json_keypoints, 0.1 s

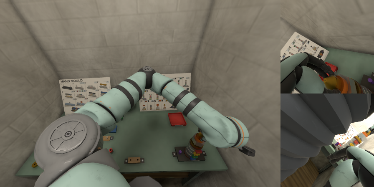R 155 -176 12, 24 27 -93, 51 78 36, 81, tips 13 -10 103, 18 89 104, 3 90 105. L 421 36 220, 0 -1 -100, -93 -37 0, 27, tips 12 -16 104, 20 -54 106, 5 -56 105. Base. Head 45 36. Camera 91 61 638, 53 57 -63, 70 -71 -5
{"right": {"points": [126.3, -208.3, 124.2, 129.5, -214.9, -5.8, 180.8, -136.3, 30.5], "thumb": [12.7, -10.4, 103.3], "index": [17.8, 89.0, 104.3], "middle": [3.4, 89.6, 105.3]}, "left": {"points": [421.2, 36.8, 340.0, 399.4, 27.2, 220.1, 442.7, 44.4, 219.9], "thumb": [12.3, -15.7, 104.0], "index": [20.4, -53.7, 105.7], "middle": [5.0, -56.1, 105.2]}, "base": [0.0, 0.0, 0.000], "head": [0.784, 0.628]}

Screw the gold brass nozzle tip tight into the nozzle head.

{"right": {"points": [125.8, -208.5, 124.2, 129.1, -214.9, -5.7, 180.4, -136.4, 30.6], "thumb": [12.6, -10.3, 103.3]}, "left": {"points": [420.7, 36.5, 339.8, 407.2, 30.3, 219.9, 433.7, 40.8, 219.7], "thumb": [14.4, -33.9, 100.1], "index": [18.4, -46.7, 102.7], "middle": [5.0, -50.0, 102.2]}, "head": [0.782, 0.628]}
